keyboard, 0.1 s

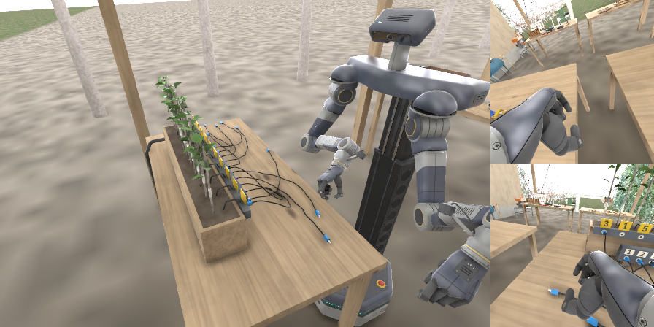R 311 706 794, 3 82 -57, -94 -17 -29, 15, tips 17 26 107, 17 69 108, 7 43 74, -10 40 66, -21 40 59. L 410 632 373, -20 96 21, 73 0 68, 15, tips 17 -26 107, 17 -68 107, 6 -44 74, -10 -40 66, -22 -39 60. Base. Camera 854, -3 55 84, 100 5 0

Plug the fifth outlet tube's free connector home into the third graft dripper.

R> a4 f10 w10 i1 e1 L> x1
